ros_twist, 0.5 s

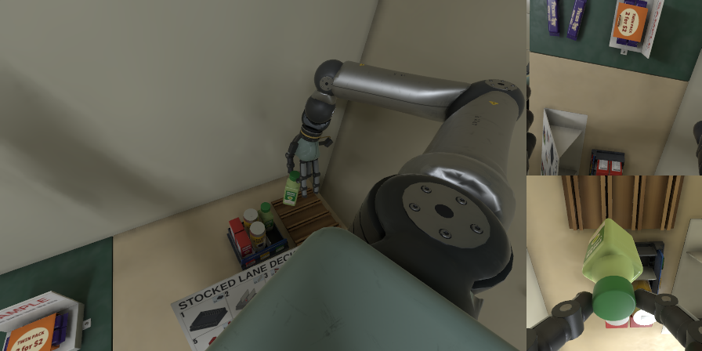R 377 -482 270, 6 19 -98, -96 29 -1, 28, tips 0 -24 145, 23 83 143, 0 22 146, -23 83 144. L 541 241 517, 0 0 -100, 97 -26 0, 126, tips 0 76 145, 23 -74 147, 0 -74 147, -23 -74 147. Base. Head -46 47. Camera 110 -59 799, 47 -48 -74, -72 -70 0

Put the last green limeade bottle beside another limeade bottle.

right_twist: {linear: {x: -0.013, y: 0.041, z: 0.030}, angular: {x: 0.01, y: 0.00, z: 0.29}}
right_gripper: {position: 0.013}
right_thumb: {thumb_x: 0.000, thumb_y: 0.000, thumb_z: 0.000}
right_index: {index_x: 0.000, index_y: -0.006, index_z: 0.001}
right_middle: {middle_x: 0.000, middle_y: 0.000, middle_z: 0.000}
right_ring: {ring_x: 0.000, ring_y: 0.000, ring_z: 0.000}
left_twist: {linear: {x: 0.000, y: -0.001, z: 0.000}, angular: {x: 0.00, y: 0.00, z: 0.00}}
left_gripper: {position: 0.126}
left_thumb: {thumb_x: 0.000, thumb_y: 0.000, thumb_z: 0.000}
left_index: {index_x: 0.000, index_y: 0.000, index_z: 0.000}
left_middle: {middle_x: 0.000, middle_y: 0.000, middle_z: 0.000}
left_ring: {ring_x: 0.000, ring_y: 0.000, ring_z: 0.000}
cmd_vel: {linear: {x: 0.000, y: 0.000}, angular: {z: 0.000}}
head: {pan: 0.00, tilt: 0.00}
